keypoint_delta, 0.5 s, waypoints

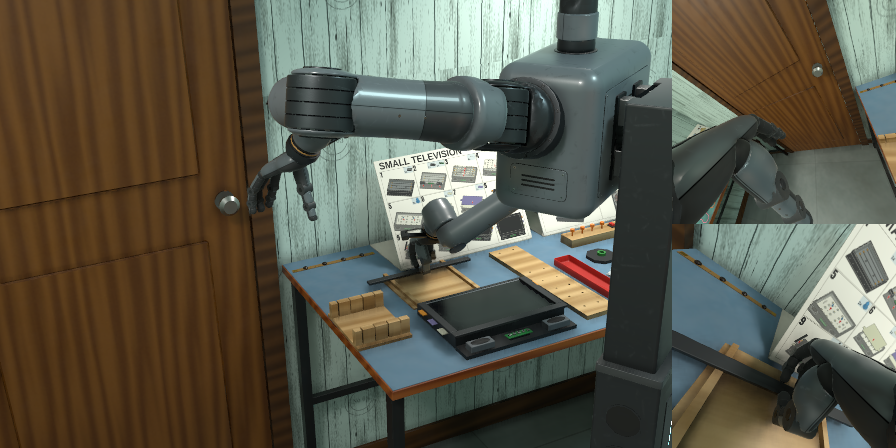R 175 951 1911, 0 100 0, -20 0 98, 4, tips 18 31 107, 25 60 109, 6 44 73, -13 40 65. L -123 582 1464, -1 100 -1, 81 0 -59, 96, tips 17 13 122, 29 -106 123, 6 -107 125, -18 -107 121. Base. Camera 968, -2 39 92, 100 5 0

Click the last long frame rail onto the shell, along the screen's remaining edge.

R505474492500500504502500495t501506498i500493497m500500498r500500498 L500500500 B500500500
